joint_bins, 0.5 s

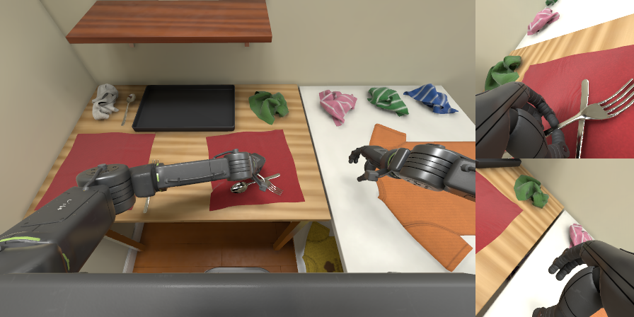R joints 65 90 -93 130 36 -46 64, 408 -341 1002, 0 0 -100, 100 0 0, 45, tips 13 10 105, 20 68 105, 5 68 105, -8 34 55, -18 33 50. L joints 49 17 -87 93 21 -58 54, 461 -66 877, 0 0 -100, -84 55 0, 0, tips 15 -29 90, 16 -45 92, 6 -37 55, -9 -35 48, -18 -35 44. Torso joints 847. Base. Head 0 57. Camera 123 -2 1503, 54 0 -84, 0 -100 0

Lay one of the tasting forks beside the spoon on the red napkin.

128 128 128 128 128 128 128 142 128 128 128 128 128 128 128 128 128 128 128 128 128 128 128 107 118 139 136 91 75 185 2 128 128 128 128 128 128 128 128 128 128 128 128 128 128 128 128 128 128 128 128 128
